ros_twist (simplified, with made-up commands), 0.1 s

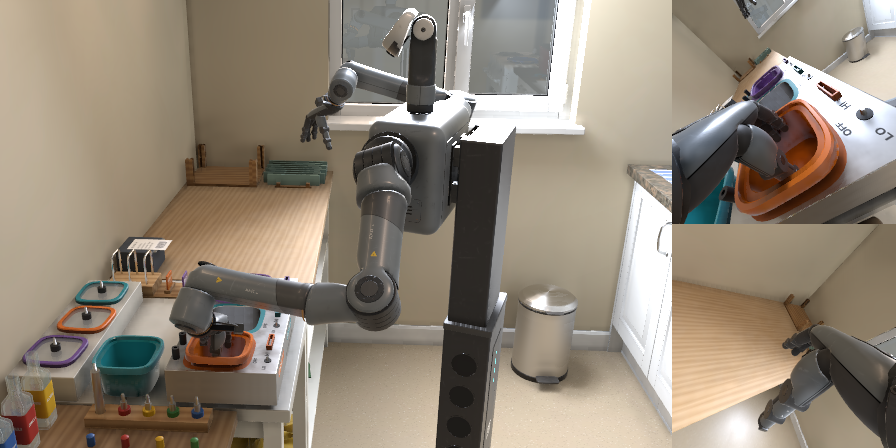R 500 -444 1200, 1 0 -100, 88 -48 1, 96, tips 17 -13 122, 29 106 123, 6 107 125, -18 107 121. L 365 395 940, 5 -14 -99, -33 93 -15, 69, tips 19 -2 126, 28 -91 126, 6 -84 129, -13 -40 67. Base. Camera -369 1533 1767, 35 -86 -36, -93 -38 1

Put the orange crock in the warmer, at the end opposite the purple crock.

right_twist: {linear: {x: 0.000, y: 0.000, z: 0.000}, angular: {x: 0.00, y: 0.00, z: 0.00}}
right_gripper: {position: 0.096}
right_thumb: {thumb_x: 0.000, thumb_y: 0.000, thumb_z: 0.000}
right_index: {index_x: 0.000, index_y: 0.000, index_z: 0.000}
right_middle: {middle_x: 0.000, middle_y: 0.000, middle_z: 0.000}
right_ring: {ring_x: 0.000, ring_y: 0.000, ring_z: 0.000}
left_twist: {linear: {x: 0.002, y: 0.000, z: -0.026}, angular: {x: 0.00, y: 0.00, z: 0.00}}
left_gripper: {position: 0.096}
left_thumb: {thumb_x: -0.020, thumb_y: -0.142, thumb_z: 0.060}
left_index: {index_x: -0.010, index_y: 0.071, index_z: 0.019}
left_middle: {middle_x: 0.000, middle_y: 0.270, middle_z: 0.070}
left_ring: {ring_x: 0.000, ring_y: 0.000, ring_z: 0.000}
cmd_vel: {linear: {x: 0.000, y: 0.000}, angular: {z: 0.00}}
